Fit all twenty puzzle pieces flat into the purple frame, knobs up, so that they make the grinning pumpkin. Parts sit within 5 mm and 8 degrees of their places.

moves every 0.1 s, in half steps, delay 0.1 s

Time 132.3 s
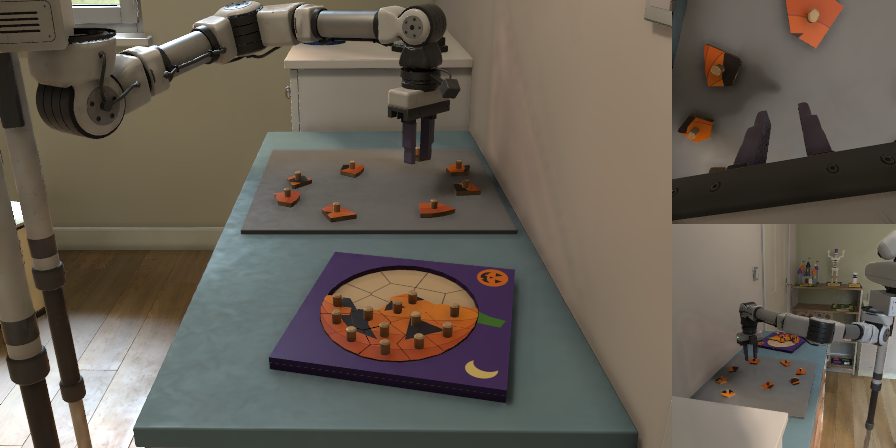C523 R536596553500600499424499435032e456543593

R515500611502534500500
R513500612502534500500
R513502612500532500500
R514506610500532500500
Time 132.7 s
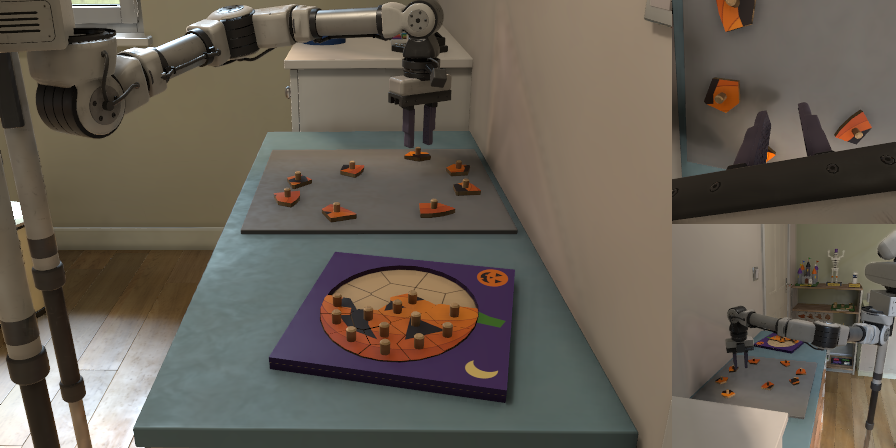C523 R539596577500600499411499455032e452545597

R512510608502532500500
R510516596502524500500
R509522578500512500500
R508526550500506500500
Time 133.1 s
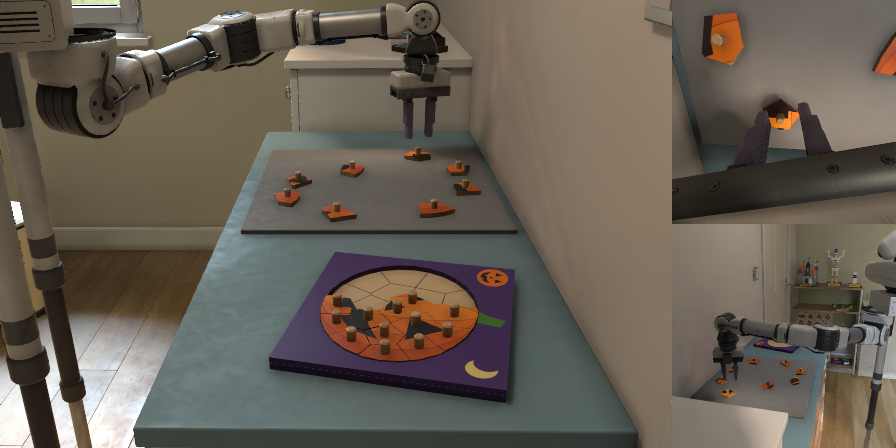C523 R542599599499600499404499473032e452548598

R505522526
R502512510
R500504502
hold
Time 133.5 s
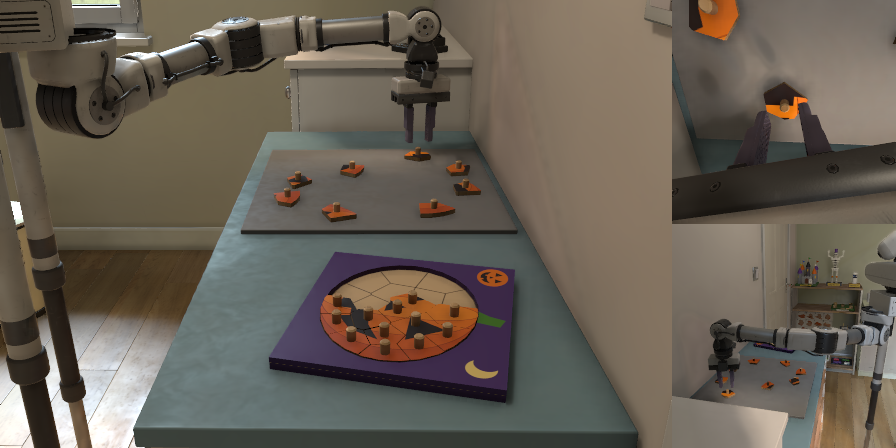C523 R543602604499600499403499475032e453550597

hold
R500514498
R498528498502500498500
R498530498
R500522500500500500468
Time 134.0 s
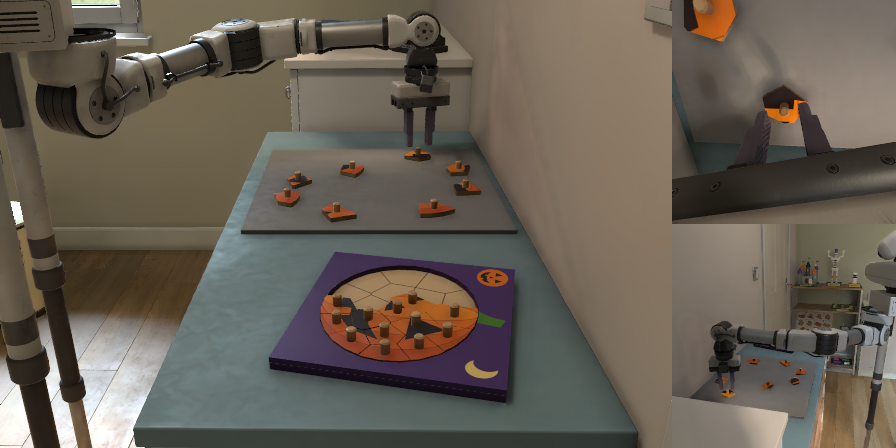C523 R542605604500600500403500475032e452551598

R500512500
R500506500
hold
hold
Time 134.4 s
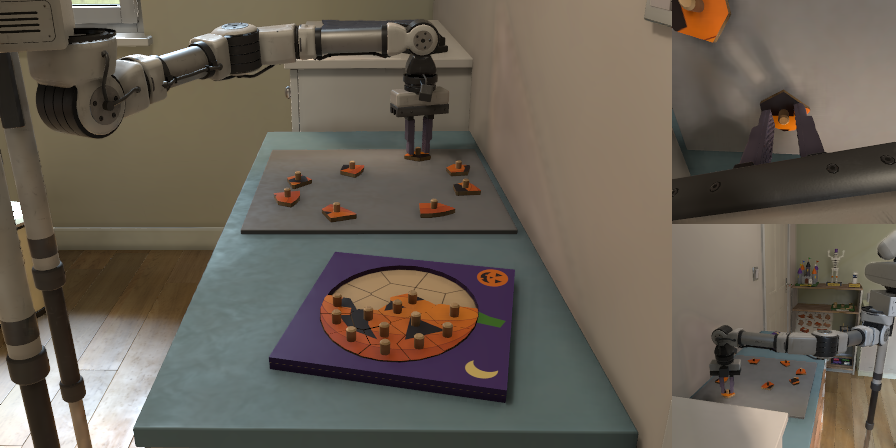C523 R542609603500600500403500475016e452553598

hold
hold
hold
R500482496
R498464490
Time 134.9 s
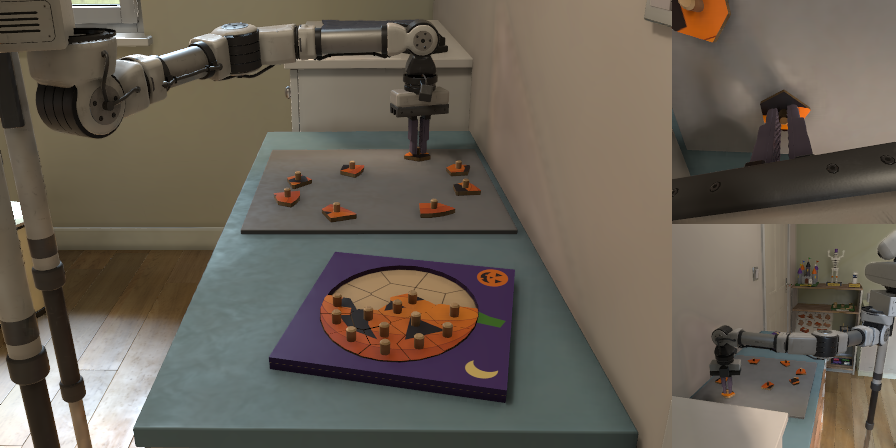C523 R542608603500600500403500474009e452553598

R495452470500506500500
R490450448500516500500
R485458423500526500500
R480468405500532500500
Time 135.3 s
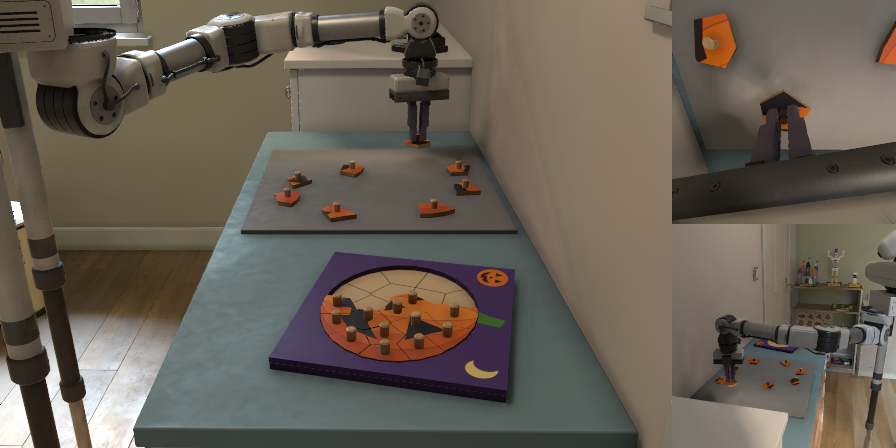C523 R541598595500600500402500482009e451548598

R478482393500536502500
R477492389498536502500
R477498389498536500500e510506496
R478502391498536500500
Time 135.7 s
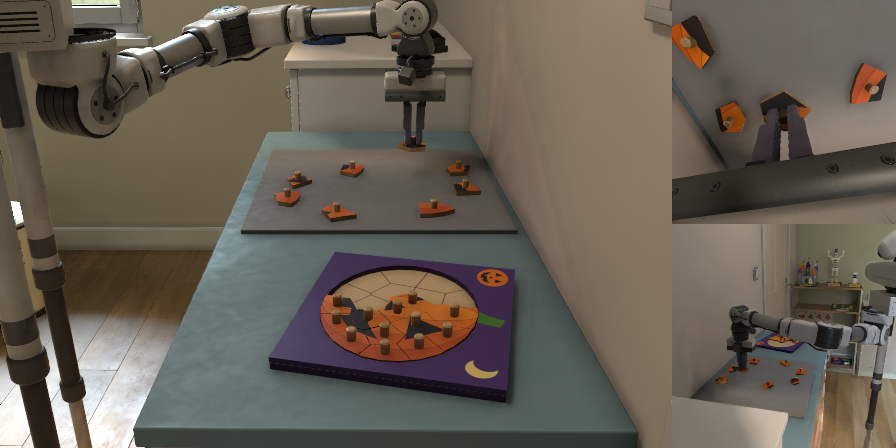C523 R536595573500600500400500508009e450545599

R478502391500536500500
R480500391500536502500
R480500391500538502500
R478500391498538500500
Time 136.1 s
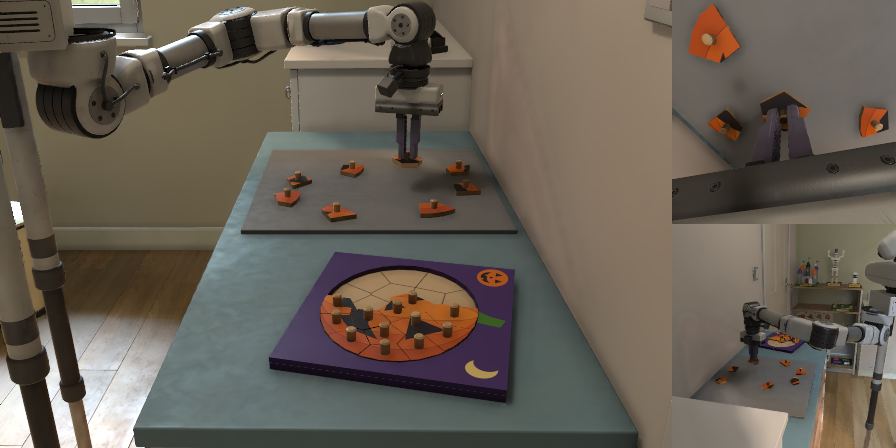C523 R531595550500600500406500535009e453546596

R478500391498536500500
R478500391498536500500
R480500391500536500500
R480500391500536500500
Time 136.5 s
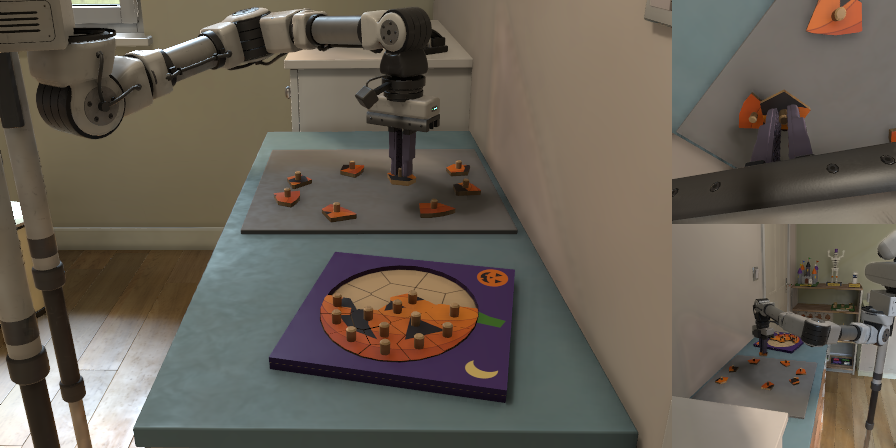C523 R526595526500600500419500559009e460545590

R478500391500536500500
R478500391498536500500
R478500391498536500500
R480500391500536500500
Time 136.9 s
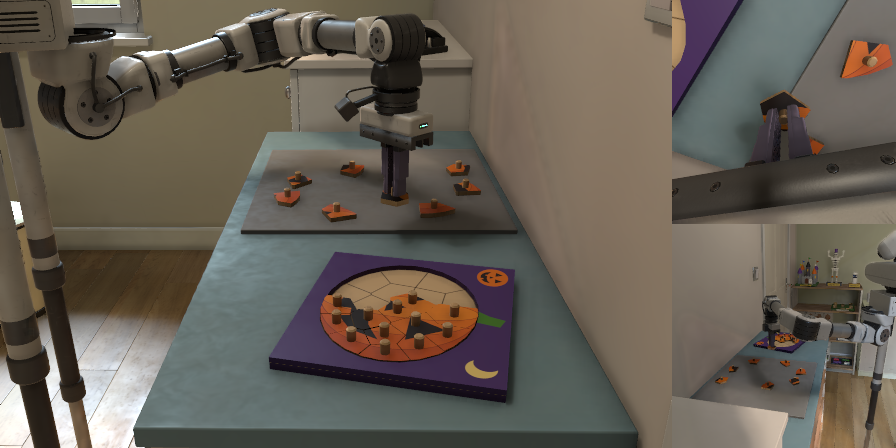C523 R522595503500600500438500578009e470545579

R480500391500536500500
R480500393500536500500
R478500393498536500500
R478502391498536500500
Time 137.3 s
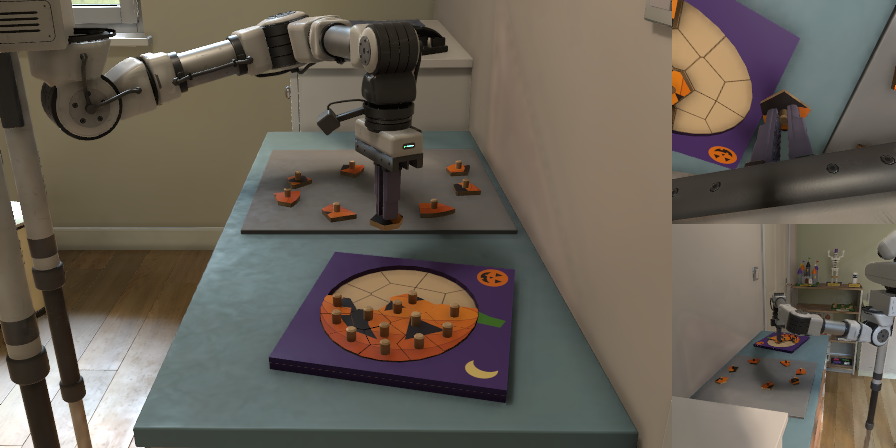C523 R517595480500600500461500592009e479545564

R478506391500536500500
R480512393500536500500
R482520405498532500500
R485528423498526498500
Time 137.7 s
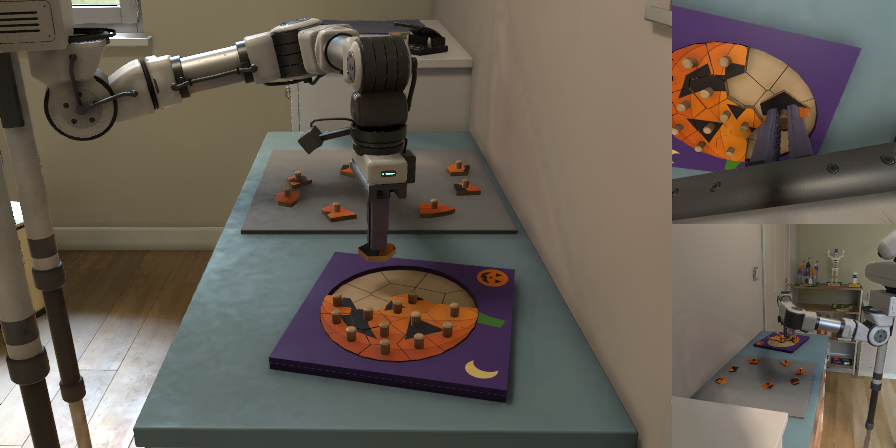C523 R512597457499600500486500599009e486545545

R490532446500518498500
R493532466500512500500
R497526482
R498516494
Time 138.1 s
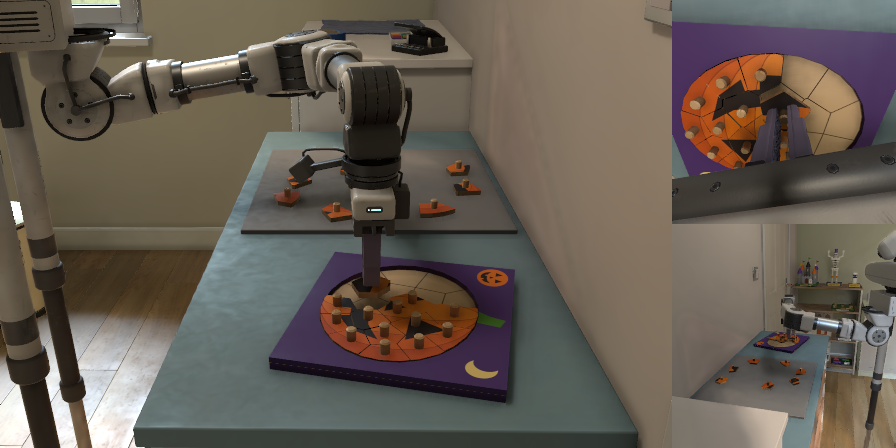C523 R510603446500600500499500600009e488549534

R500506500
hold
hold
hold
R500502500
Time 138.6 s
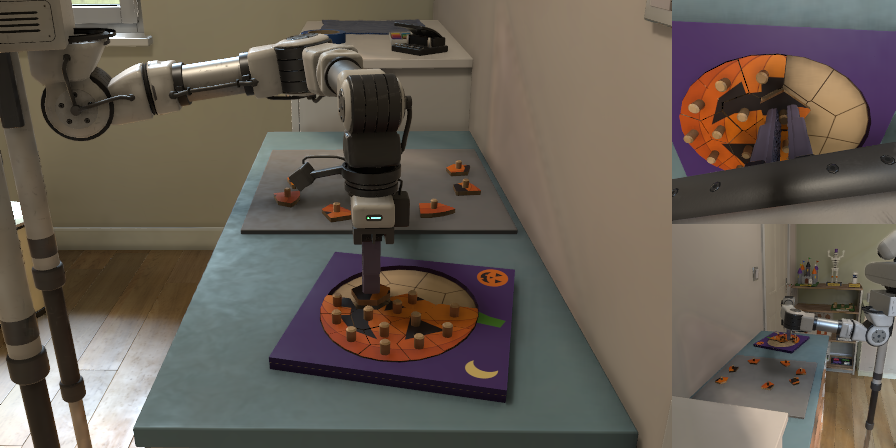C523 R510605446500600499499501600009e488550534

R500506502500502500500
R500510502
R500512500
R500512498
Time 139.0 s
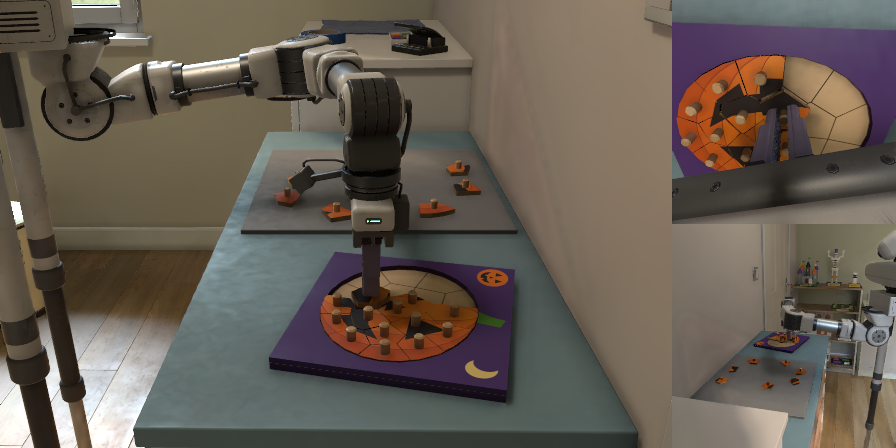C523 R510606446500600499499501600009e488550534

R500512498
R500508500
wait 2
R498502500500500500512
hold
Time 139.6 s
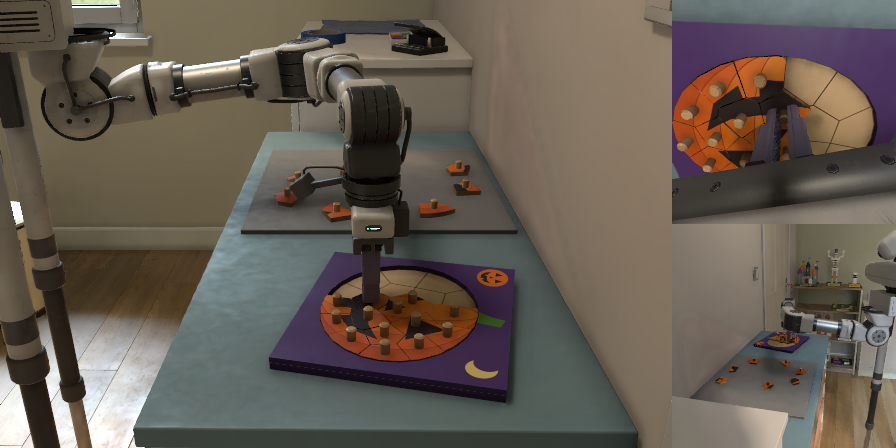C523 R510608446500600499499501600009e488552534

hold
hold
hold
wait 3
R500482502
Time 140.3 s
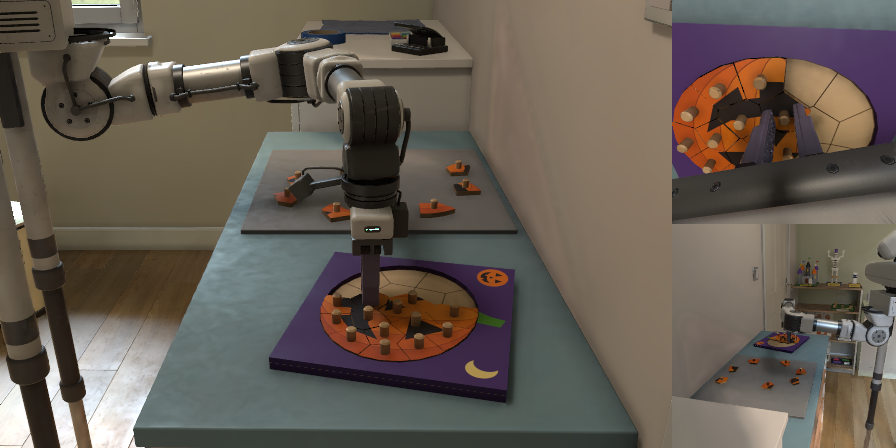C523 R510608446500600499499501600021e488552534

R500464510
R495454534500498500500
R492456560500496500510
R489462585500492500500
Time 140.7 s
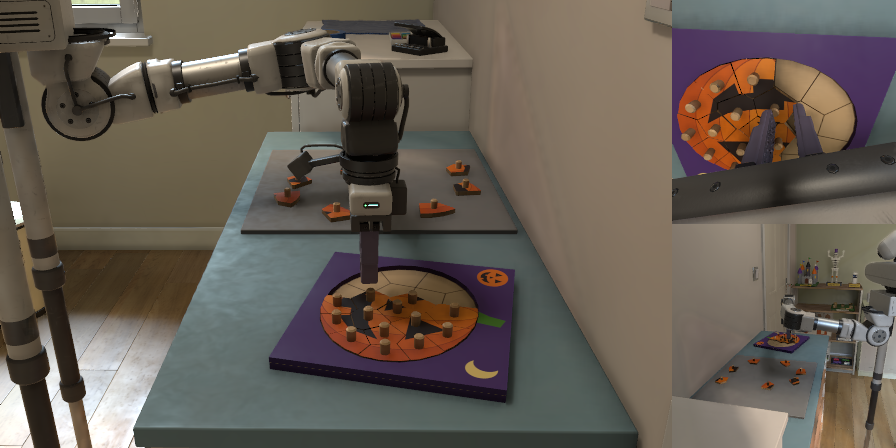C523 R509601451500600499499501600021e488548537

R486474601500490500500
R485486611500490502500
R485494613500490502500e460504604
R485500615502490502500e456510598
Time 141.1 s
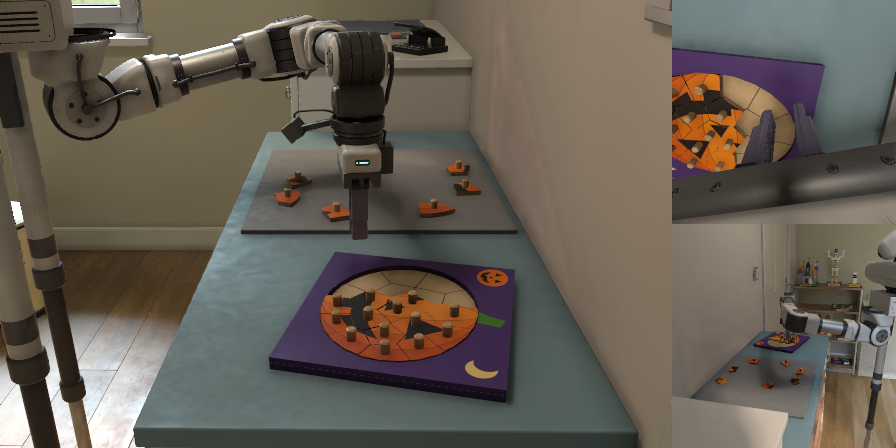C523 R507596472500600499492501600021e482545557

R485500613502490500500
R485500613500490500500
R485502613500490502500
R485506613500490502500
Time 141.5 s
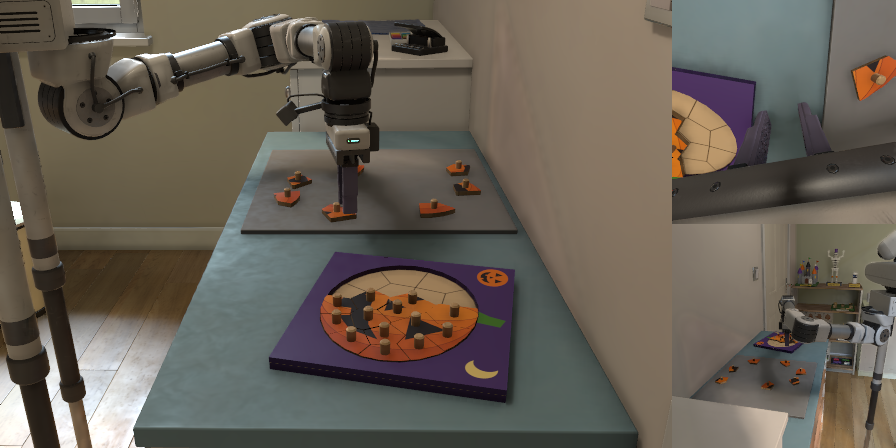C523 R504596497500600499484501599031e471547578

R484510609502492502500
R488516597502494500500
R489522579502496500500
R494524550
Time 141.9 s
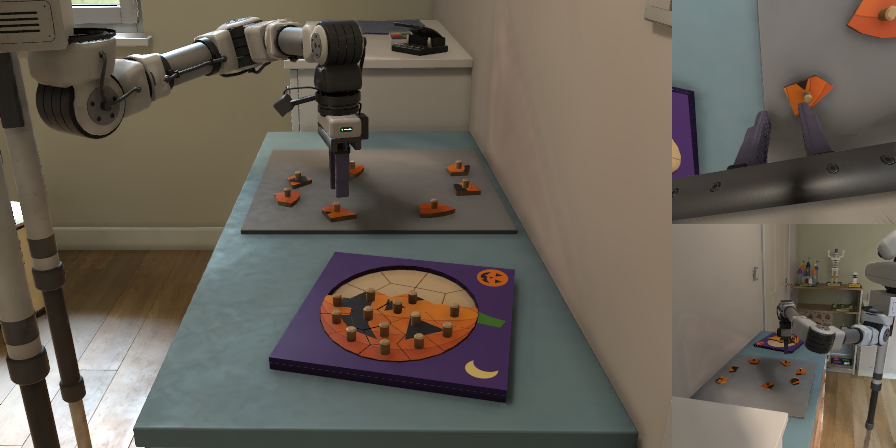C523 R501598518500600499479501598031e456550595

R497520526
R498512510
hold
hold
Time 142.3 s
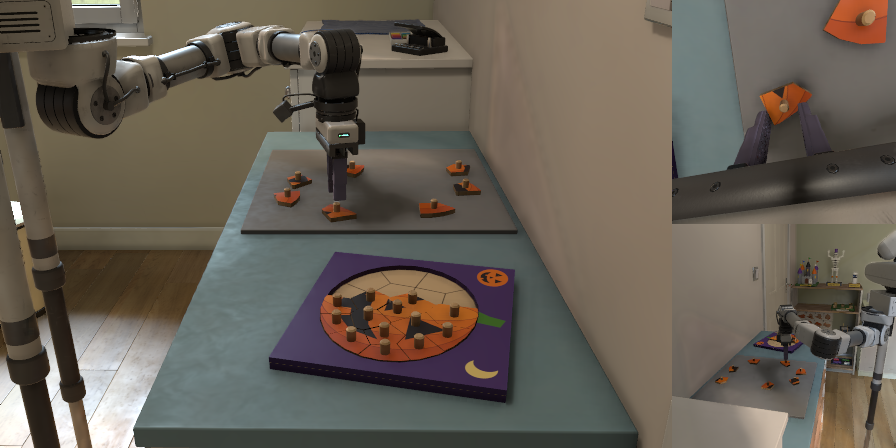C523 R500602524500600500478500598031e451552599

hold
R500516500
R500530500498500502500
R500530500
R500522500
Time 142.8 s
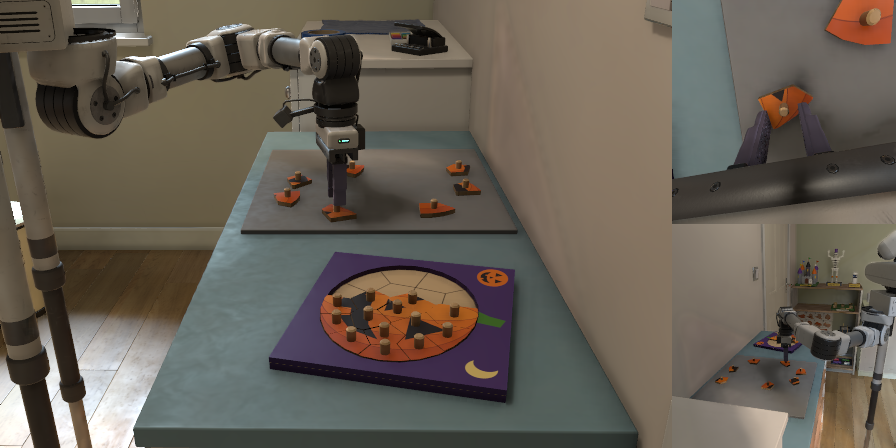C523 R500605524499600499478501598031e451554599

R500512500
hold
hold
R500500500500500500468
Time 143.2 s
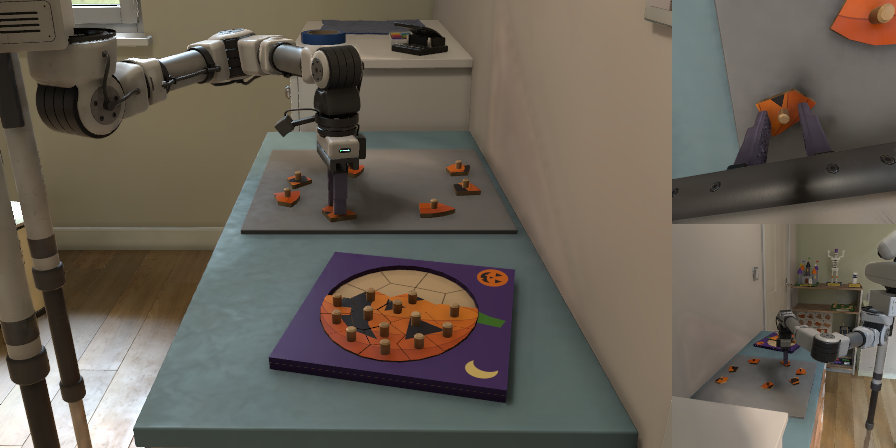C523 R500608524499600499478501598031e451556600

R500502500
hold
hold
hold
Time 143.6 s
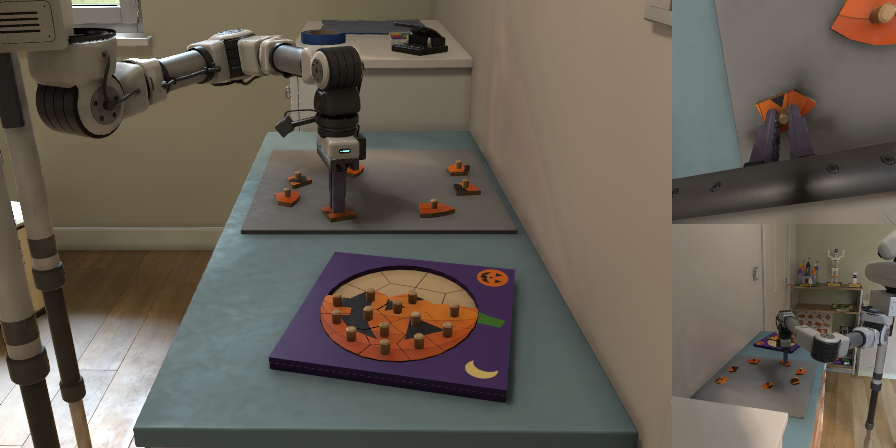C523 R500608524499600499478501598010e451556600

hold
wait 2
R502482498
R504464492
R513454475500504500500
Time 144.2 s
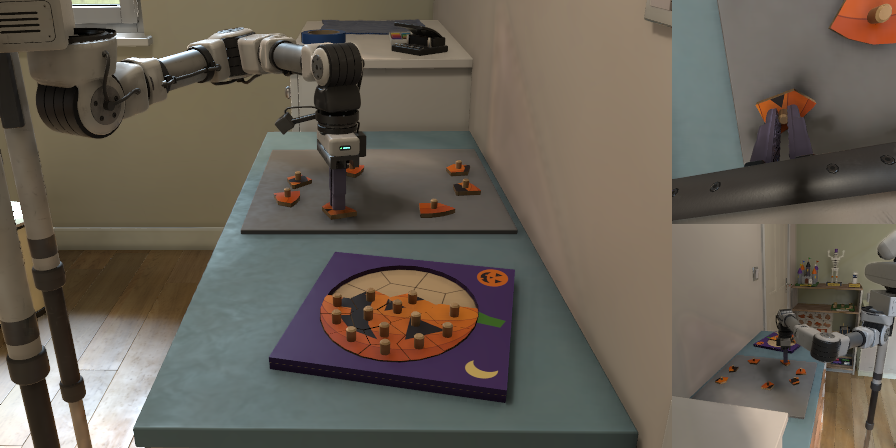C523 R500606523499600499478501598010e451555599

R524452455500510500500
R535460431500516500500
R543468414500522500500
R548482408500524498500
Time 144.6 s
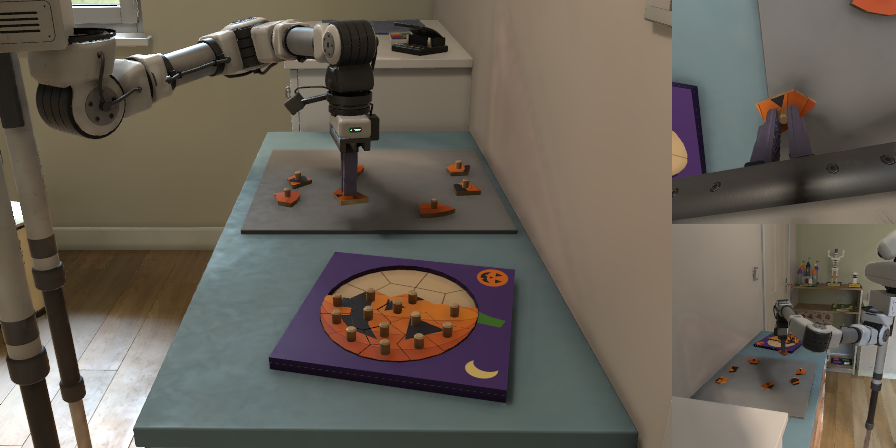C523 R506597512499600499487501599010e459550592

R548492406500524498500
R548498404500524498500
R550498404500524500500
R550498406500524500500
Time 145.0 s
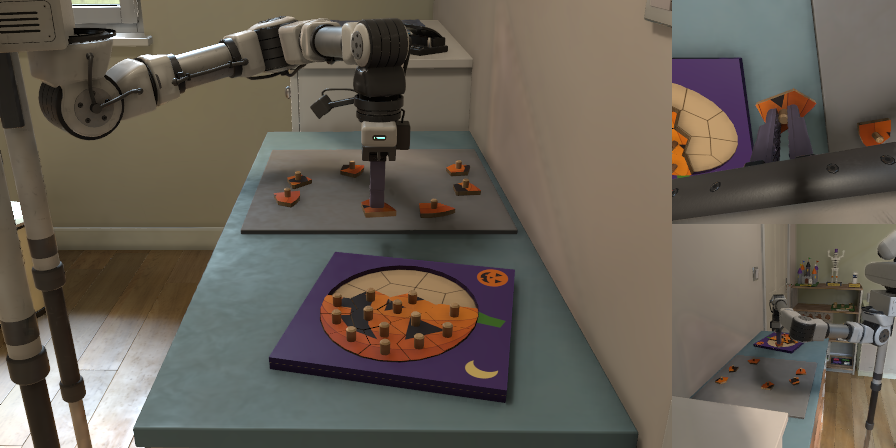C523 R516595492499600500505501600010e474548574

R550500406500522498500
R548500404498522498500
R548502404498524498500
R550508406500524498500
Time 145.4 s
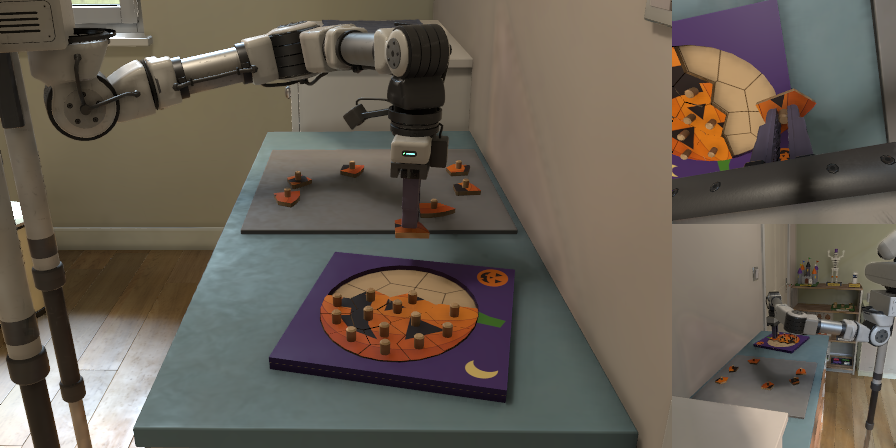C523 R526595471498600499522501598010e484547553

R548514410500524498500
R543522418500520498500
R537530432500518498500
R526534453500512498500
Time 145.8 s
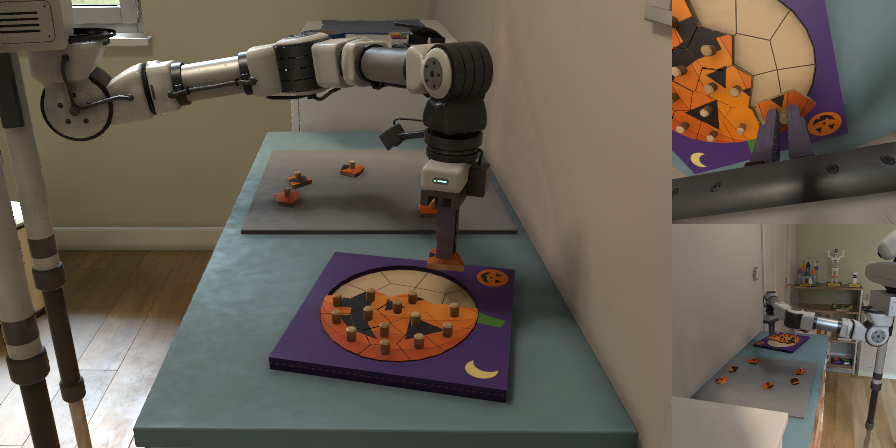C523 R535598453498600500538501593010e488549531

R517534473498508500500
R510526490
R504516498
R500508498500500498500
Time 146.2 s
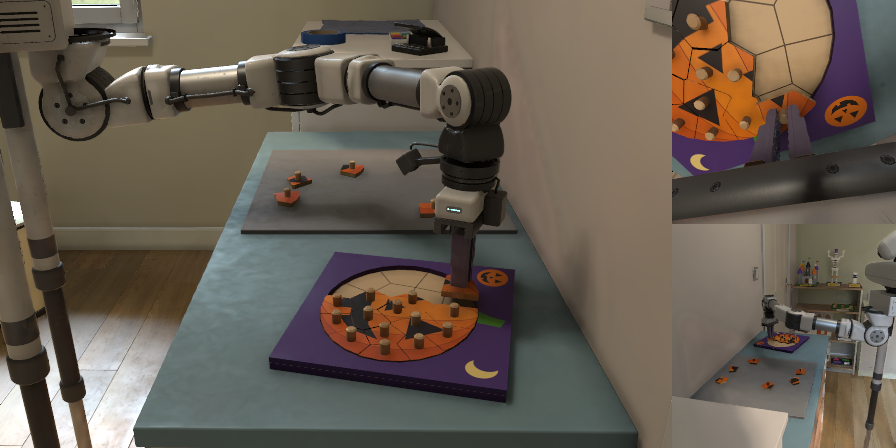C523 R539605448498600499542501591010e489553523

hold
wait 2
R500502502
R500506502
R498510502502500502500
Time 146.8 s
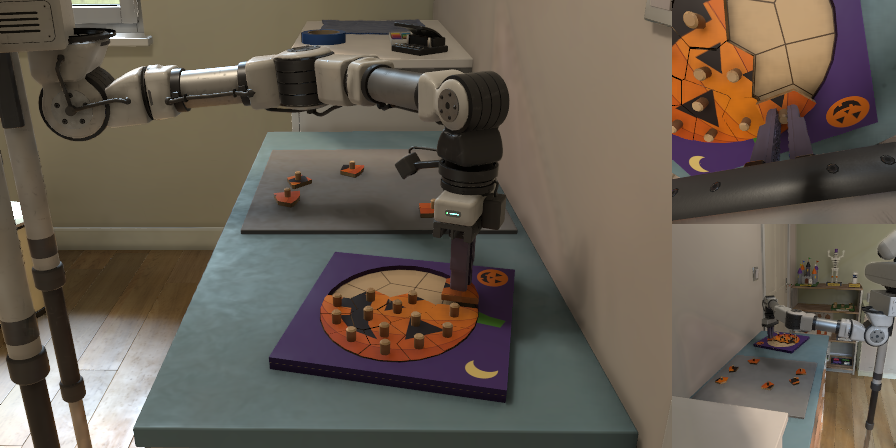C523 R538605447499600499542501591010e489553523

R500512500
R500512498
R500510498
R500506500
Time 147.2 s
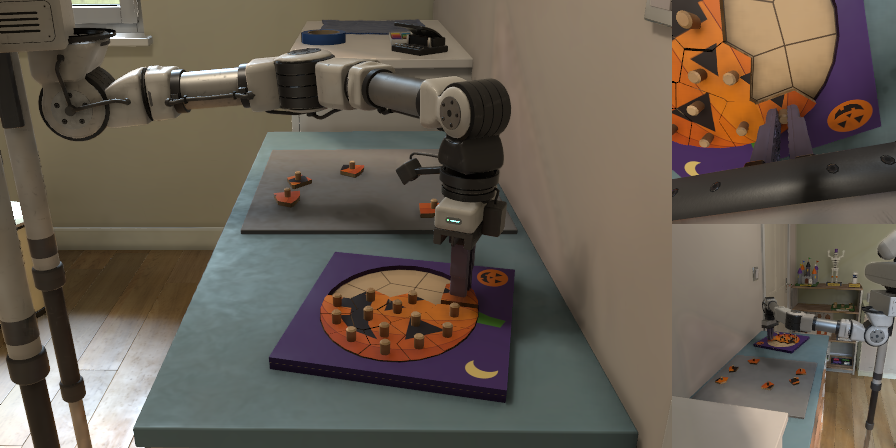C523 R538608447498600500542501591010e489554522

hold
R500502500
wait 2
R500500500500500500512
hold
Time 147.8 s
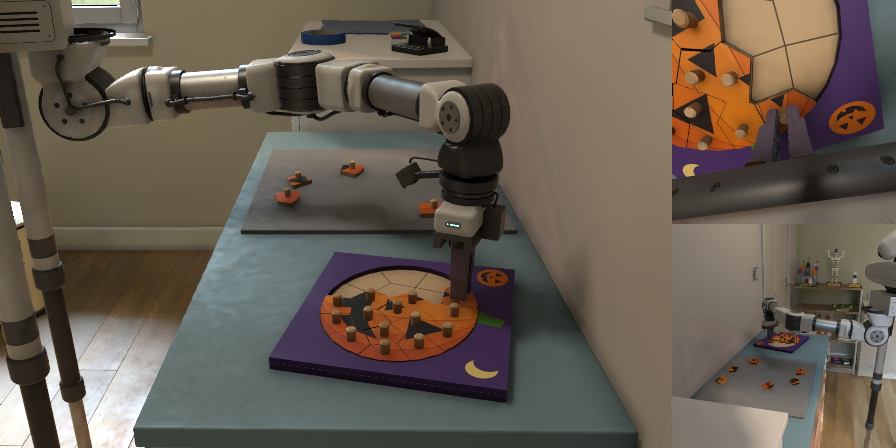C523 R538609447498600500542501591010e489555522

hold
hold
hold
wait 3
R500482502
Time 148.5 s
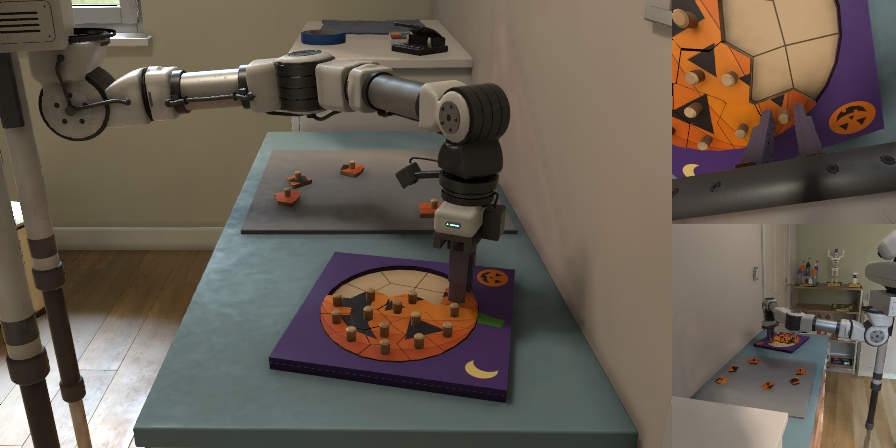C523 R538609447498600500542501591022e489555522

R496464508
R487454527
R476456549500498500510
R467462571500496500500
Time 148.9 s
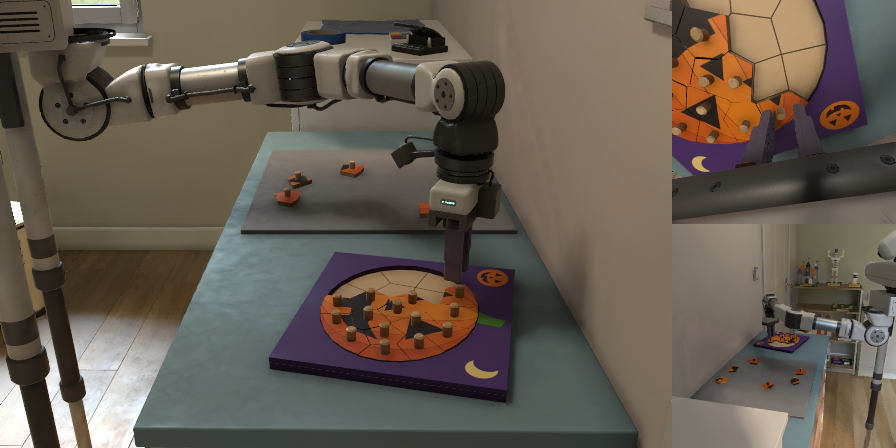C523 R537601451498600500542501591022e489551525

R458472588
R454484596500496500500e480498609
R452494598
R452500598500496502500
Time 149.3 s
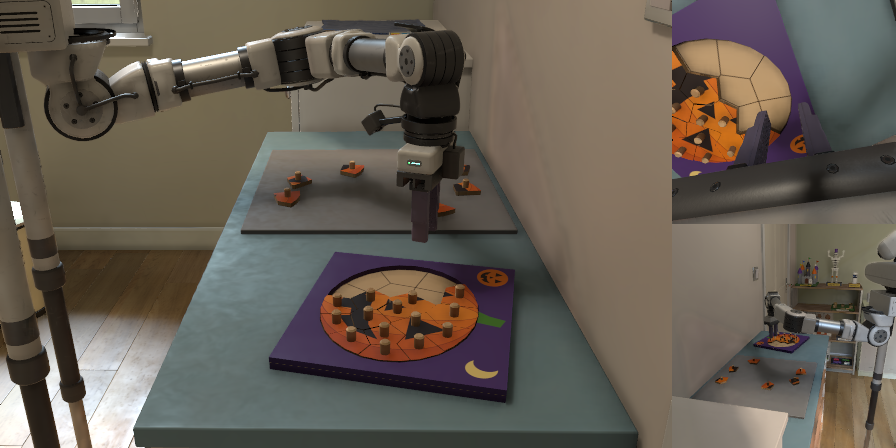C523 R528596470500600500540500592032e486548546

R452500598500496502500
R452500598500496502500
R452502598500496502500
R452502598
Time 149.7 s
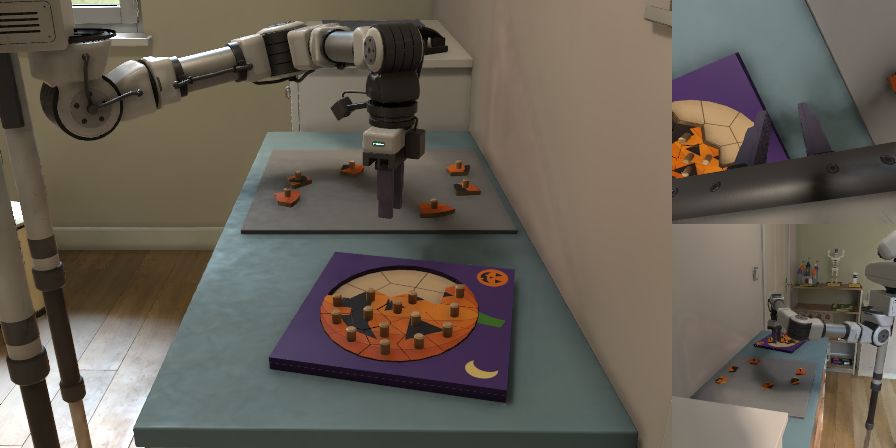C523 R518596490500600500537501593032e478549568

R452502598500496502500
R452500596
R454500596500496502500
R454500598
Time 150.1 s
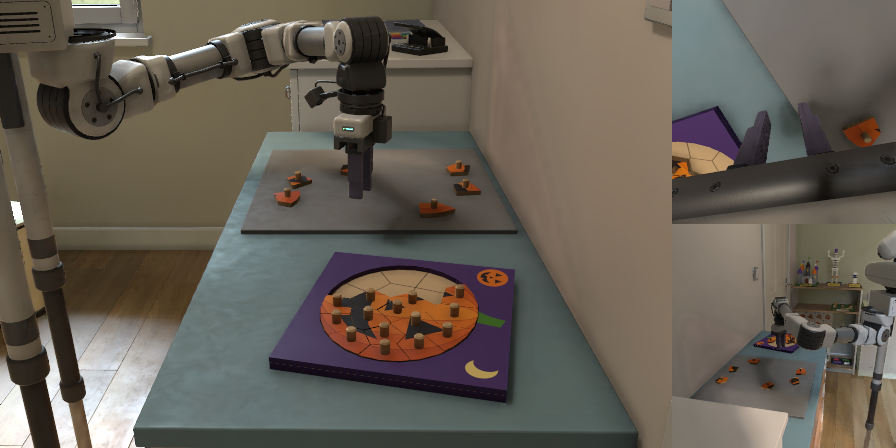C523 R508596511499600499535501594032e465550587

R454500598500496500500
R452502596500496500500
R452502596e400486558
R454500598500496502500e396478550
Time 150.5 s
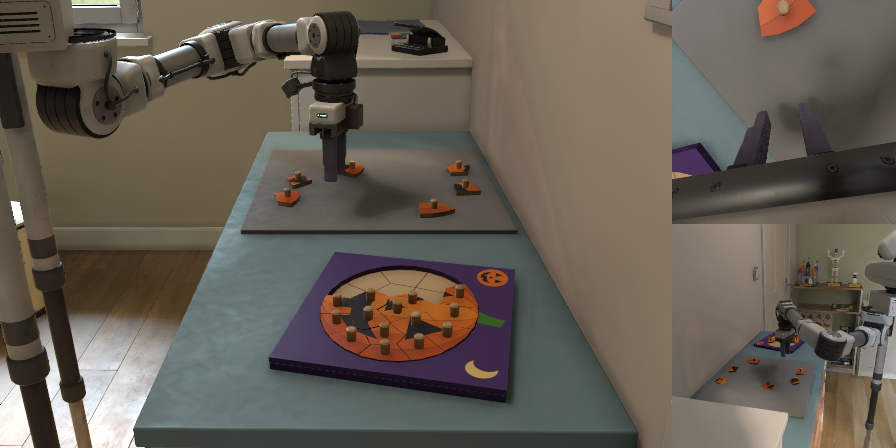C523 R498596532500600499533501595032e447553602

R454500598
R454506596502496500500
R454510594502496500500
R459516582
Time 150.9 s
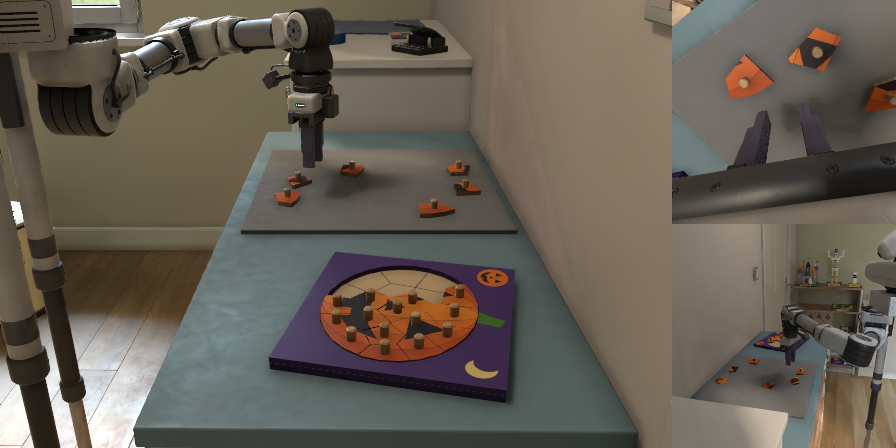C523 R488597553500600499530501595032e424551612

R469520567
R480522543
R489520522
R494512508
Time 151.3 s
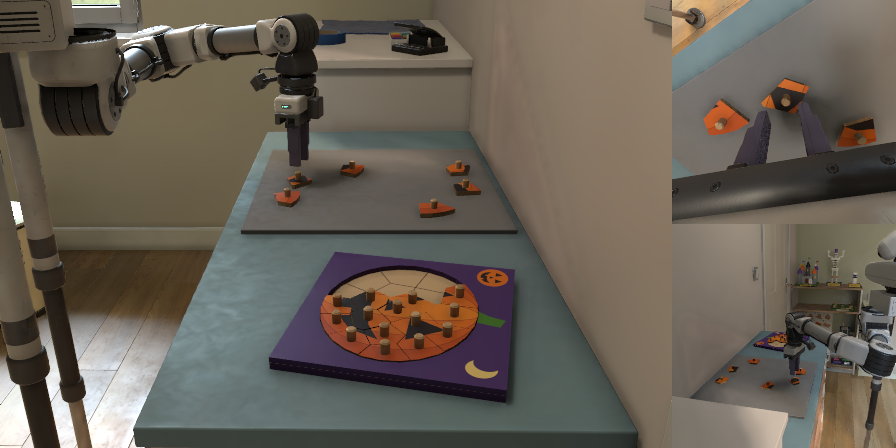C523 R482601565500600499529501596032e409556615

hold
hold
R502500500
R502504500
R500516502
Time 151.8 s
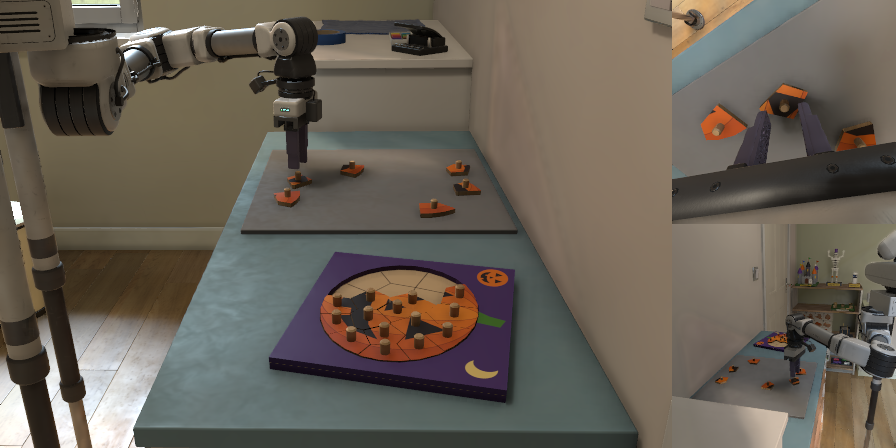C523 R482602566500600500529501596032e408557615

R500528502
R500528500
R498524500500500500468
R498514500
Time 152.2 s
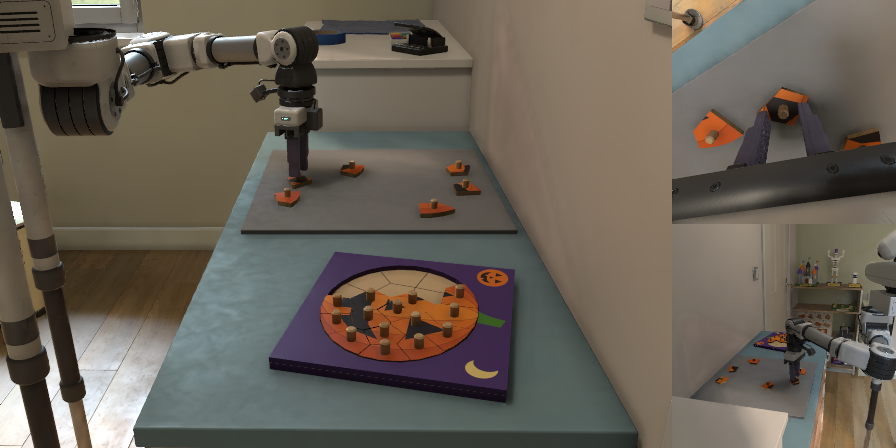C523 R482606566499600500529501596032e407559616

R500506500
hold
hold
hold
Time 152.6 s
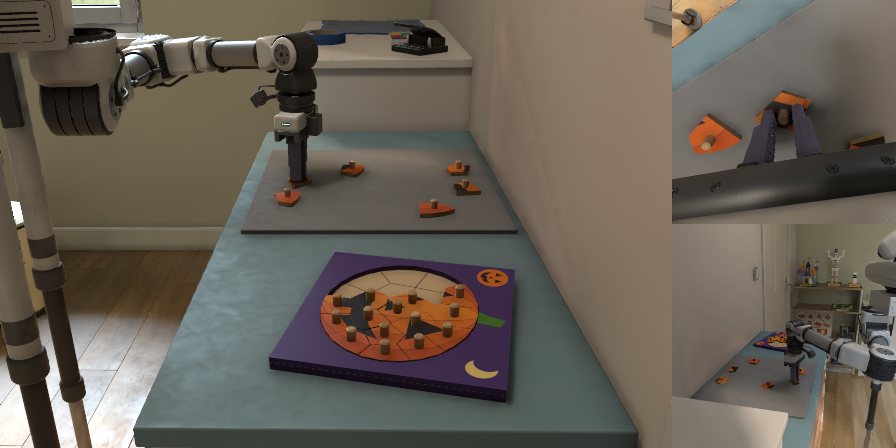C523 R482608566500600500529501596012e407560616

hold
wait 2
R500482498
R504464492
R511452472500496500500
